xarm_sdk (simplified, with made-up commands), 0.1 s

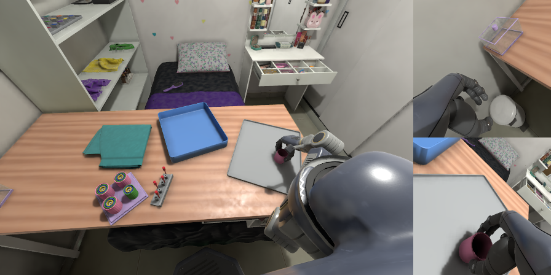R 340 -546 50, 0 1 -100, 97 -26 0, 45, tips 15 16 124, 24 76 126, 6 75 126, -10 40 66, -21 39 60. L 342 494 166, 0 0 -100, -61 -80 0, 29, tips 14 -25 124, 24 -69 125, 6 -69 125, -10 -40 66, -21 -39 60. Base. Head -26 49. Camera 102 -35 665, 59 -29 -75, -44 -90 0
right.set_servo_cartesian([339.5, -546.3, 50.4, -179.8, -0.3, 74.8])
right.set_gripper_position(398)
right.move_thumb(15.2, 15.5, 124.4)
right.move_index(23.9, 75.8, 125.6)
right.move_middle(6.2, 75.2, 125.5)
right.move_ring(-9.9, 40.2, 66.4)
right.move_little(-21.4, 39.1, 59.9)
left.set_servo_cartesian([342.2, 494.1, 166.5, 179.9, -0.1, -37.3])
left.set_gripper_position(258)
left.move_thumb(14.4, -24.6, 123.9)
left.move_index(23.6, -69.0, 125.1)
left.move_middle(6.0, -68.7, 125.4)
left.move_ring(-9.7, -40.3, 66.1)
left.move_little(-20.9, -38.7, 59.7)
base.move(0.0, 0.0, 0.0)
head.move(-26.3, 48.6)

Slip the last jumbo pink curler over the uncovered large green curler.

right.set_servo_cartesian([339.1, -546.9, 50.9, -179.8, -0.3, 74.8])
right.set_gripper_position(255)
right.move_thumb(16.2, 28.5, 122.4)
right.move_index(22.9, 71.8, 124.6)
right.move_middle(6.2, 72.2, 123.5)
right.move_ring(-10.0, 40.5, 64.0)
right.move_little(-20.4, 39.1, 56.9)
left.set_servo_cartesian([342.3, 493.8, 166.6, 179.9, -0.1, -37.3])
left.move_thumb(14.4, -24.8, 123.9)
left.move_middle(6.0, -68.8, 125.4)
left.move_ring(-9.7, -40.3, 65.8)
left.move_little(-20.7, -38.6, 59.6)
base.move(0.0, 0.1, 0.0)
